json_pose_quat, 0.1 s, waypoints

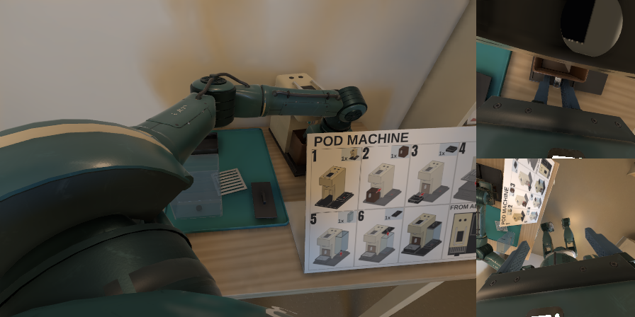R 411 -64 552, 0 0 -100, 0 -100 0, 110. L 590 315 73, 14 28 -95, 89 -45 0, 22. Base. Head 50 41. Camera 83 65 507, 48 58 -66, 77 -64 0
{"right": {"position": [0.411, -0.064, 0.552], "rotation": [0.001, -1.000, 0.000, 0.000], "gripper": 0.110}, "left": {"position": [0.590, 0.315, 0.073], "rotation": [0.083, -0.841, -0.517, -0.136], "gripper": 0.022}, "base": [0.000, 0.000, 0.000], "head": [0.880, 0.720]}

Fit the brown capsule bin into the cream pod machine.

{"left": {"position": [0.590, 0.315, 0.059], "rotation": [0.082, -0.842, -0.516, -0.134]}, "base": [0.000, 0.000, -0.001], "head": [0.866, 0.717]}
